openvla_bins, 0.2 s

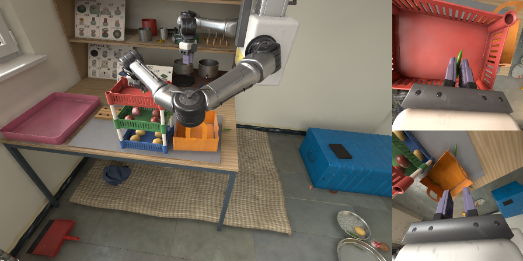R -44 -386 1079, -4 77 64, 51 -53 68, 24. L -241 -205 920, 4 36 93, 99 11 -9, 10. Base. Camera 813, 4 -77 -63

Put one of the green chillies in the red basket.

128 128 128 128 128 128 65 123 136 150 128 127 127 20 128 128 128
